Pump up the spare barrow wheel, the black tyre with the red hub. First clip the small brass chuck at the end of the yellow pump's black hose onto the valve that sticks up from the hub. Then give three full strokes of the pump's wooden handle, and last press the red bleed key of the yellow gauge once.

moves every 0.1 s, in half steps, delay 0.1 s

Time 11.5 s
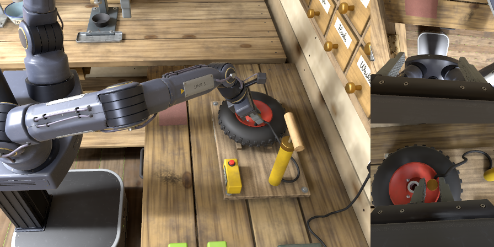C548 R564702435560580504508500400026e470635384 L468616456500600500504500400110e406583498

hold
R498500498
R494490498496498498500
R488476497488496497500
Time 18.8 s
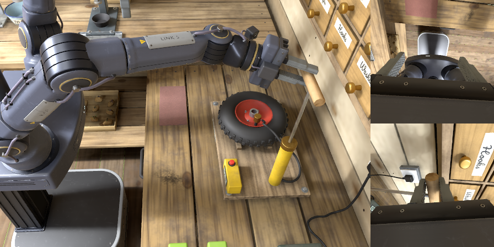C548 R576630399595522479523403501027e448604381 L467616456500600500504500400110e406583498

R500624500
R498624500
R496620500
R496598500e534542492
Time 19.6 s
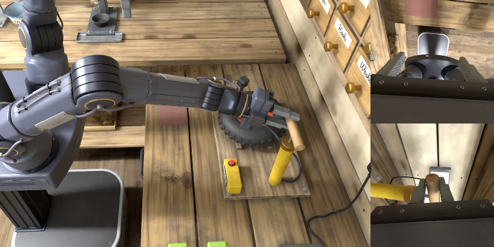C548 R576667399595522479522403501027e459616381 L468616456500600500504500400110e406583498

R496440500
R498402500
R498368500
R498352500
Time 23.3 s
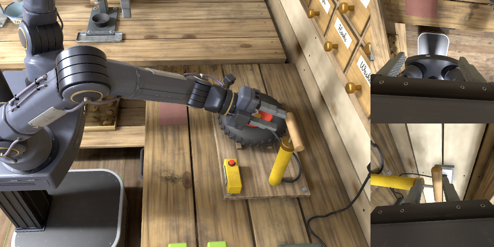C548 R565668401594529480529404501034e453609380 L468616456500600500504500400110e406583498

R440568499508486548500
R440572499508486552500
R440574497508486552500
R440574499508486552500
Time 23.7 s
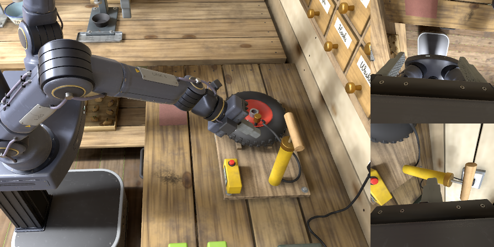C548 R552682401580559491560420500000e447604377 L468616456500600500504500400110e406583498

R446574501508486546500
R454576500508488538500
R470576499505494524500
R484570501503498512500
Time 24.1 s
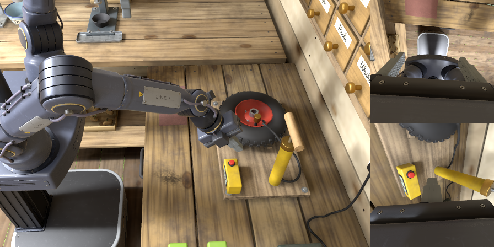C548 R542698400560580501580440502000e448607370 L468616456500600500504500400110e406583498

R492556502
R496538502
R496528500
R496528500e514516501
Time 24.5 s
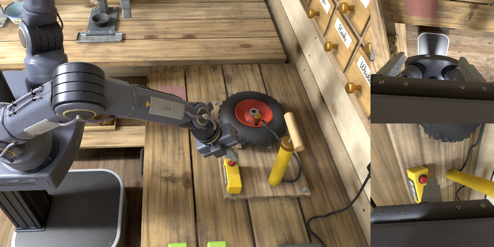C548 R541709401557582502582443502000e453611371 L468616456500600500504500400110e406583498

R498538500e520520503
R498542500e520522509
R498520500e510510506
R498492500e496500492
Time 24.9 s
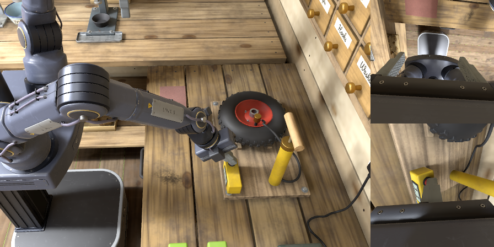C548 R541713400559581502581441502000e455613372 L467616456500600500504500400110e406582498

R498474500e489494486
R498460498500500502540e483488485
R488434495500500500540
R473416485498500500540
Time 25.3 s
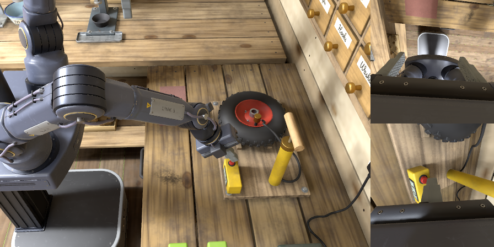C548 R541707400557582502582443502000e453612370 L468616456499600500504500400110e407583497

R459412478500500500540
R449416470500500500540
R444422467500500500540
R444426469500498500540
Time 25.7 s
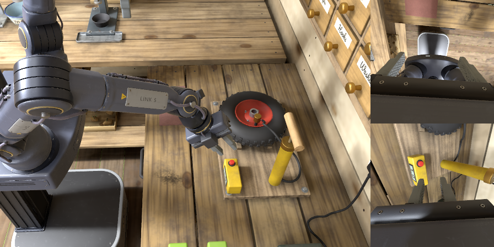C548 R533689395557582501582443503039e441602364 L468616456500600500504500400110e406583498

R455440474500500500540
R467456482500500502540
R482476493500500502535
hold
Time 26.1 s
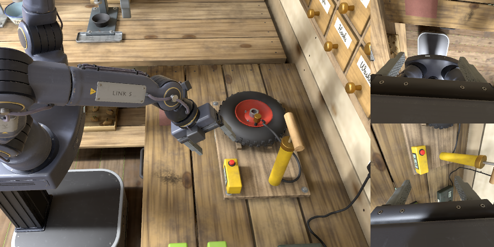C548 R525679390557582502582443503090e427596360 L467616456500600500504500400110e406583498

hold
hold
R498498500
hold
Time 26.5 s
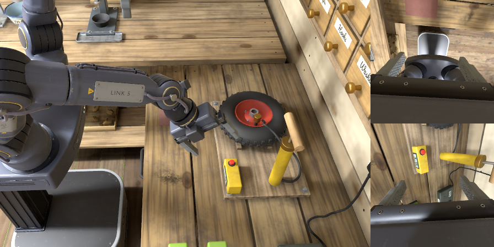C548 R524678390557582502582443503110e426595360 L468616456500600500504500400110e406583498

hold
hold
hold
hold
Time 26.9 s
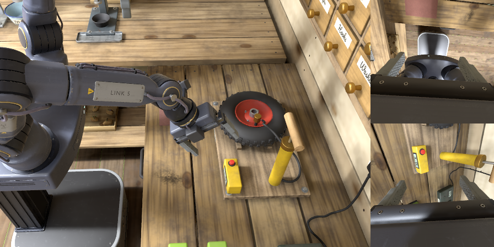C548 R524678390557582502582443503110e426595360 L468616456500600500504500400110e406583498

done
